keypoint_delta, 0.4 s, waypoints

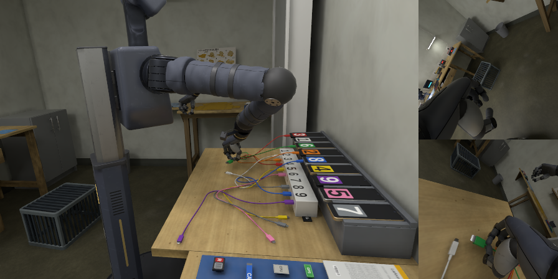R 82 400 1047, 15 98 11, -58 0 81, 0, tips 15 38 107, 20 50 108, 6 45 64, -10 42 57, -22 41 52. L -144 285 1529, -13 98 -15, 74 0 -67, 7, tips 18 -32 107, 18 -62 108, 7 -44 74, -10 -40 66, -21 -39 59. Base. Camera 432, -1 28 96, 100 5 0

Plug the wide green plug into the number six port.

R512485461491500516480500504t505518489i504484489m500500500r500500500l500500500 L500500500497500503504500497t500500500i500500500m500500500r500500499l500500499 B500500500
